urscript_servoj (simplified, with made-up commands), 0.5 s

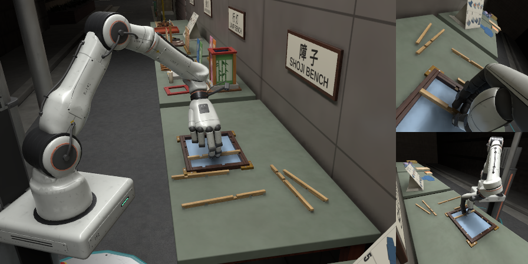R joints -66 34 92 -61 99 114, 386 420 33, 6 -2 -100, 42 -91 4, 7, tips 20 49 177, 34 77 178, 9 77 178, -14 61 79, -31 59 72. Torso joints 322. Camera 680 -669 634, -28 87 -42, 96 29 -4
servoj([-1.1566, 0.5858, 1.6100, -1.0566, 1.7230, 1.9863])
rq_move(242)
set_thumb([0.020, 0.049, 0.177])
set_index([0.034, 0.077, 0.178])
set_middle([0.009, 0.077, 0.178])
set_ring([-0.014, 0.061, 0.079])
set_little([-0.031, 0.059, 0.072])
set_torso([0.322])

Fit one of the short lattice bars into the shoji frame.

servoj([-1.1496, 0.5659, 1.5659, -1.0753, 1.7800, 1.9228])
rq_move(214)
set_thumb([0.021, 0.043, 0.177])
set_index([0.034, 0.088, 0.178])
set_middle([0.009, 0.088, 0.178])
set_ring([-0.014, 0.060, 0.081])
set_little([-0.031, 0.059, 0.076])
